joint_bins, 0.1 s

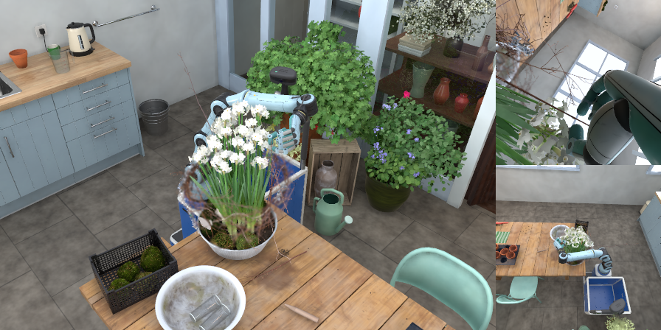R joints -106 17 0 61 -79 93 -7, 337 608 1346, 90 -38 -21, 37 93 -7, 8, tips 20 37 128, 21 74 130, 8 52 86, -11 48 74, -26 47 67. Camera 1387 1599 2360, -54 -58 -61, -73 69 0

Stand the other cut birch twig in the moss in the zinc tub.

127 128 128 128 128 127 127 19 128 128 128 128 128 128 128 128 128 128 128 128 128 128 129
